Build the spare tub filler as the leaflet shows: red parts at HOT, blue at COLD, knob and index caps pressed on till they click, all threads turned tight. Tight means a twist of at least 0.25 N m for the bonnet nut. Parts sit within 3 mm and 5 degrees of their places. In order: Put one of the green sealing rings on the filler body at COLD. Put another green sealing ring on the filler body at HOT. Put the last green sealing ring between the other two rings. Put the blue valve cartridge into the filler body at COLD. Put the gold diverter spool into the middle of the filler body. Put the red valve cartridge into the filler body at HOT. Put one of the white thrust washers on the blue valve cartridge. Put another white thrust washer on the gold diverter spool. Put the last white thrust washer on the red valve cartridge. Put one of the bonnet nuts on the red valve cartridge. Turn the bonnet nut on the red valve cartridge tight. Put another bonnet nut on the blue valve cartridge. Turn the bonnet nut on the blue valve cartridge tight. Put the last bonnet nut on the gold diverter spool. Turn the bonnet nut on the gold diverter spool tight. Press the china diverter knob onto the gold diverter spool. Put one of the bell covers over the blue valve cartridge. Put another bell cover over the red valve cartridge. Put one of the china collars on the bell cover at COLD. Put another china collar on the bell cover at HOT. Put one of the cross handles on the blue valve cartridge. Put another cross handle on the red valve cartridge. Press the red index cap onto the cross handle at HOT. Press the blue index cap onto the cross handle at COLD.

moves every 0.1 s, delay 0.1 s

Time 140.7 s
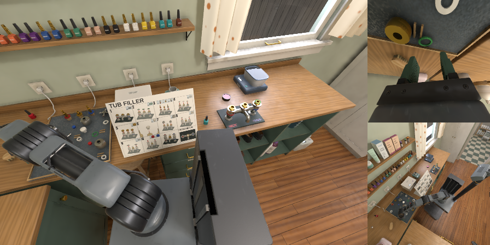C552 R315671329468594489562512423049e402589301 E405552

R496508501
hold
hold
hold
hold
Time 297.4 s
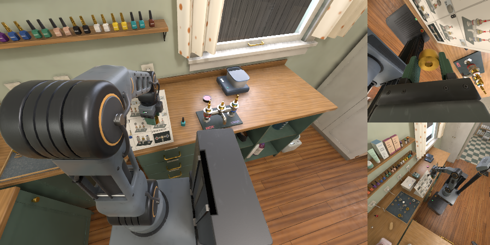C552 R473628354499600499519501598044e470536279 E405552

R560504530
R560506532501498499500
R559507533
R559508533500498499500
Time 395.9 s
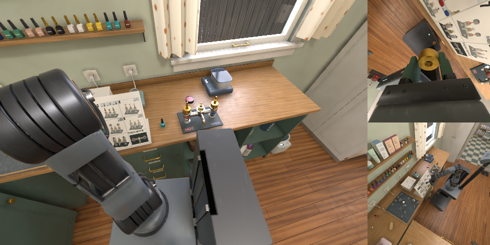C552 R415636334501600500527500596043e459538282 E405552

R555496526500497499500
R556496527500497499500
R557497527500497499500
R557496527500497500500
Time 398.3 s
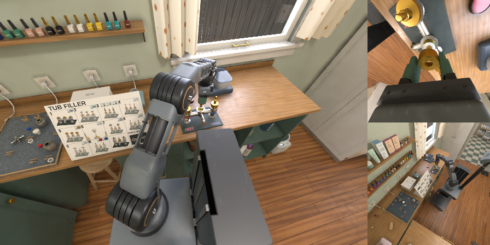C552 R529643400499600499505501600043e495567327 E405552

hold
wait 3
R499506500
R499513500
R500518500500498500500
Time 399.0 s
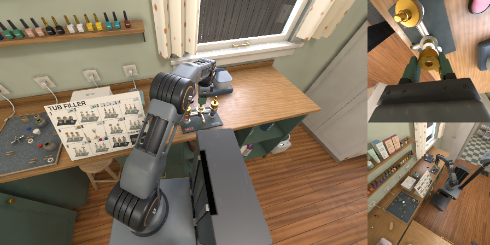C552 R529644400499600499505501600043e495567327 E405552

R500516500501496500500
R500512500500489500500
R500506500500482500500
R500503500500479500500
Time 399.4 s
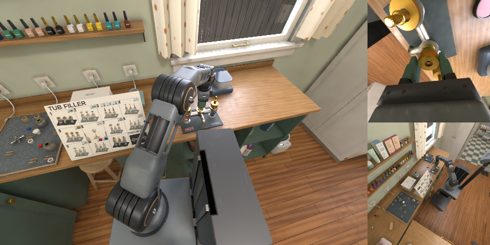C552 R529651400499600499497501600043e496569328 E405552

R500502500500479500500
R500502500500483500500
R500502500500487500500
R499501499500493500500
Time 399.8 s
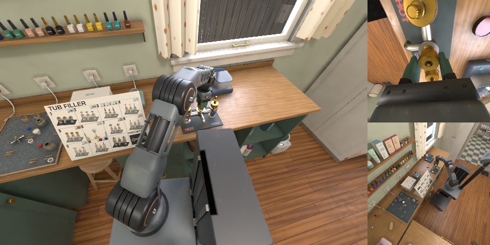C552 R529652400499600499470501596043e496570329 E405552

hold
R500499500
hold
R500500500500498500500
R500501500500492500500
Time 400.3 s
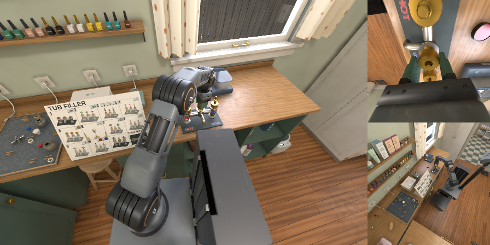C552 R529652400499600499462500593043e496570329 E405552

R500503500500485500500
R500504500500479500500
R499504500500477500500
R499504500501480500500
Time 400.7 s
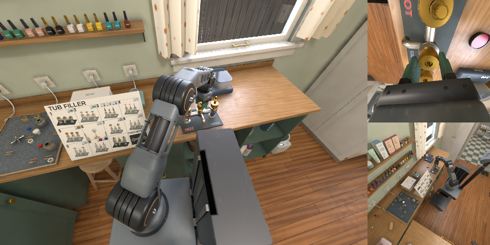C552 R529653400500600499448500586043e496571329 E405552

R500503500501485500500
R500501500500491500500
hold
hold
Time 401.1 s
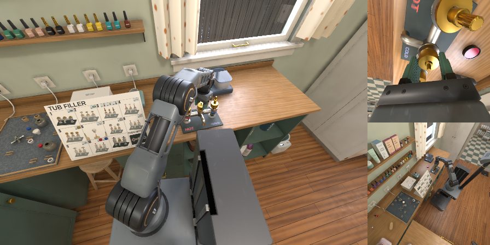C552 R529655400500600500428500569044e497571329 E405552

R499500500500523500500
R499500500500547500500
R499500500500558500500
R500500500500559500500
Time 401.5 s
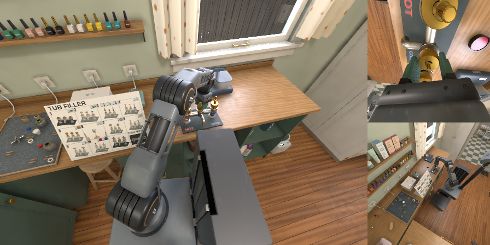C552 R529655400500600500445500584043e496571329 E405552

R500500500500560500500
R500500500500560500500
R499500500500560500500
R500500499499559500500
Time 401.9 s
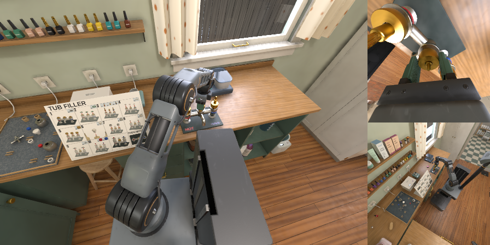C552 R529655400500600500540500592043e496571329 E405552

R500500499499560500500
R500500499500560500500
R499500499500560500500
R499500499500560500500
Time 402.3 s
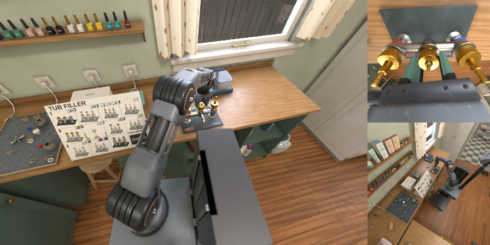C552 R529655399500600500596500528043e496571329 E405552

R499500499500559500500
R499500499499559500500
R499500499499559500500
R499500499500560500500
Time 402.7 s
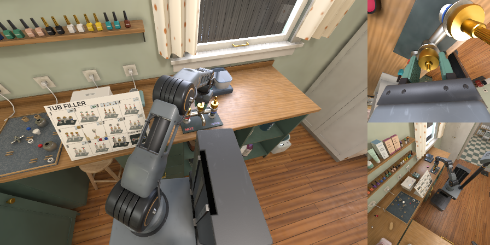C552 R529655399500600499583500444043e496571329 E405552

R499500499500560500500
R499500500500560500500
R499500500500560500500
R499500500500560500500
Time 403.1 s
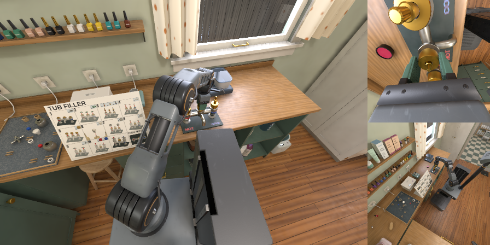C552 R529655400499600499510499400043e496571329 E405552

R499500500500559500500
R498500500500559500500
R498500500500560500500
R499500500500560500500
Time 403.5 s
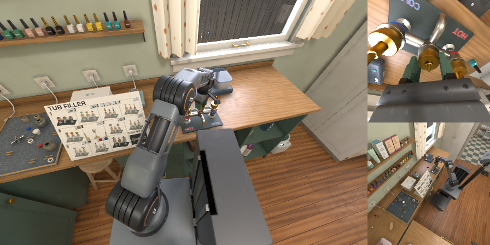C552 R529655400499600500430499429043e496571329 E405552

R499500500500560500500
R499500500500555500510
R499500501500535500509
hold
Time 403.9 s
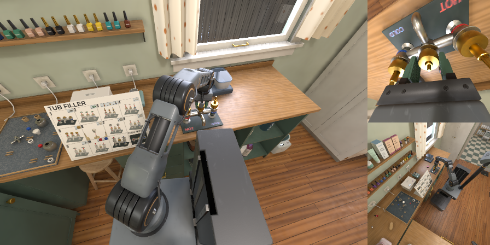C552 R529655400499600500400499507043e496571329 E405552

R499500500500502500500
hold
hold
hold
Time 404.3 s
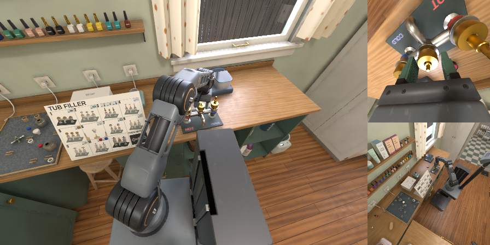C552 R529655400499600500402499519052e496571329 E405552

hold
R500500500500475500500
R500500500500450500500
R500500500500441500500
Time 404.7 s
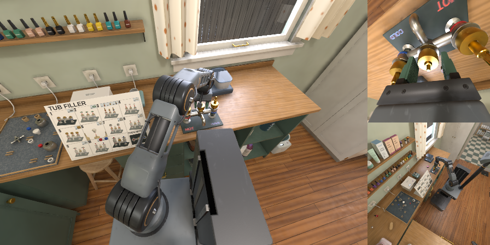C552 R529655400499600500400499494052e496571329 E405552

R500500500500440500500
R500500500500440500500
R500500499500440500500
R500500499500439500500
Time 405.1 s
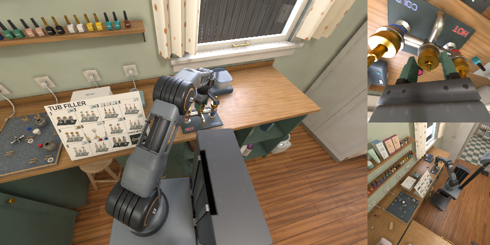C552 R529655400499600500441499419052e496571329 E405552

R500500500500439500500
R500500500500440500500
R500500500499440500500
R500500500500440500500
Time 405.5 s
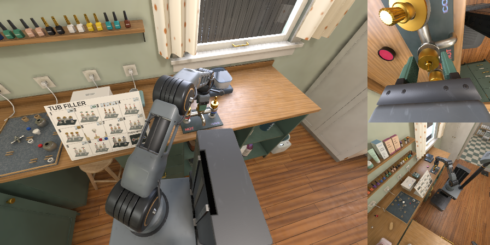C552 R529655399500600499526500403052e496571329 E405552

R500500500500440501500
R500499499500440500500
R500500500500440500500
R500500500500440500500
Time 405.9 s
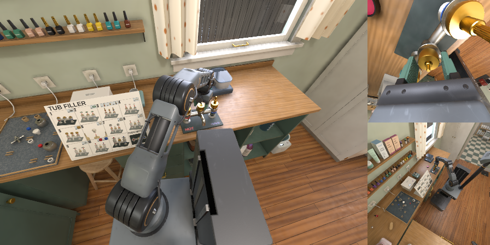C552 R529655399500600499592500460052e496571329 E405552

R500500500500440500500
R500500500500440500500
R500500500500440500500
R500500500500440500500
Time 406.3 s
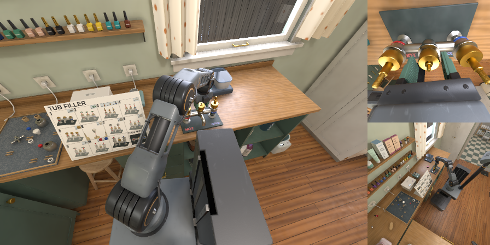C552 R529655400500600499589501546052e496571329 E405552

R500500500500440500500
R500500500500439500500
R500500500500439500500
R500499500500440500500
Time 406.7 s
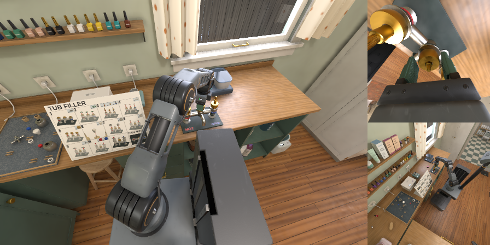C552 R529655400500600500520501598052e496571329 E405552

R500499500500440500500
R500500500500440500500
R500500500500444500480
R500500500500464500500
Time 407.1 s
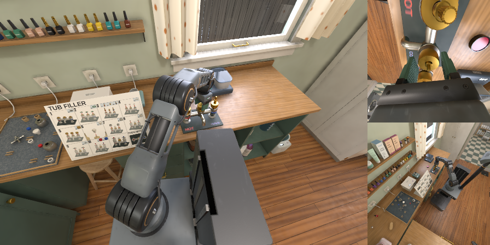C552 R529655400500600500445500584052e496571329 E405552

hold
hold
hold
hold
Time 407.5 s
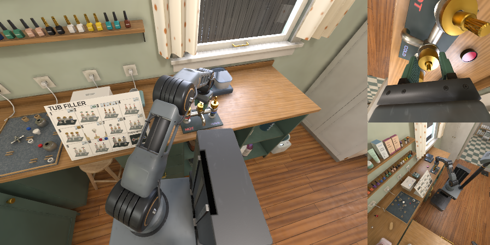C552 R529655400500600500422500562045e496571329 E405552

R500500500500504500500
R500500500500525500500
R500500500500547500500
R500500500500558500500
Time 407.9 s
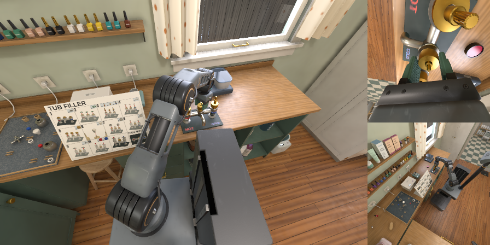C552 R529655400500600500440500580044e496571329 E405552

R500500500500560500500
R500500500500560500500
R500500500500560500500
R500500500500561500500
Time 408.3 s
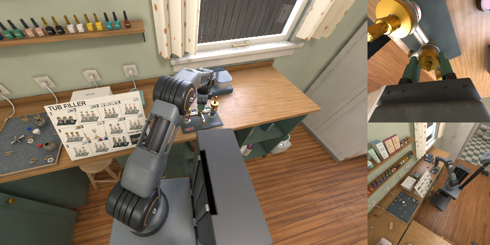C552 R529655400500600499523501597044e497571329 E405552

R500500499500560500500
R500500499500560500500
R500500499500561500500
R500500499500560500500
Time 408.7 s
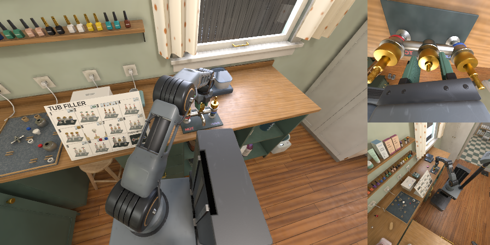C552 R529655399499600500590501543044e497571329 E405552

R500500499500560500500
R500500499499560500500
R500500499499560500500
R499500499500561500500
